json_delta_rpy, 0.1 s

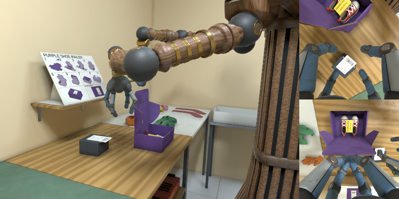R 619 -10 361, 0 0 -100, 70 72 0, 3, tips 0 -10 180, 11 1 180, 0 13 180, -11 1 180. L 639 199 237, 1 -21 -98, -100 -1 -1, 94, tips 0 57 179, 57 0 179, 0 -57 178, -57 0 179. Base. Camera 80 1184 471, 37 -91 -16, -92 -38 3

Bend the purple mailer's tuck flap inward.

{"right": {"position": {"x": -0.4, "y": -0.2, "z": -4.7}, "grip": 0.00}}
